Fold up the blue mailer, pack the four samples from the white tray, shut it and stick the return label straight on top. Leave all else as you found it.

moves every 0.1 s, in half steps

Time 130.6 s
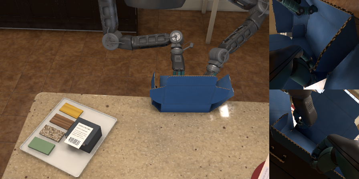C548 R556774520497595469499469405000t516546622i523560624m506560625r490541558e468748576 L587771484523567430597483516000t510462623i522449624m505451624r490457556e661704578

R499496490518502500500r500501498
R498492478532502499500
R498494474540500498500e517484470 L502510500
R498498476540500498500r500501499e512478457
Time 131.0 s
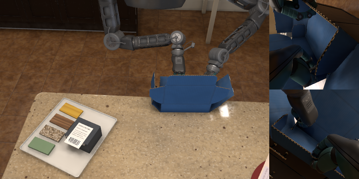C548 R556773518497599486498486401000t515546622i523560624m506559625r490542557e471747573 L587771485523567430597483516000t510462623i522449624m505451624r490457556e661704578

R498502480540500498500e510474451
R498506482540502500500e512474453
R497510486542502500500e512472455
R497512488540502500500e510472459
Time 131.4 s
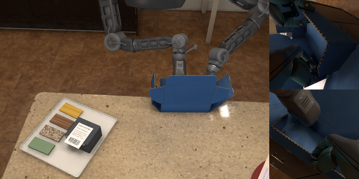C548 R556772515497599513498513401000t515545623i522559624m506559624r490543556e474741564 L587771484523567430597483516000t510462623i522449624m505451624r490457556e661704578

R497514490534502499500i500493498e507476467 Lt508461479i498515493
R497514494524502500500e504482476
R498514504500500500500e486490481
R497514510478500502500e470492485
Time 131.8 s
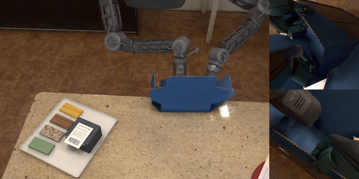C548 R556772513498596527497527404000t515545623i523558624m506558624r490543556e474737558 L587771484523567430597483516000t510462623i521449624m505451624r490457556e661704578

R497512514464498501500e465492485 Li498516492
R497512514464500501500e471496491
R497512510476500502500 Li497515492m499516490
Li496511494
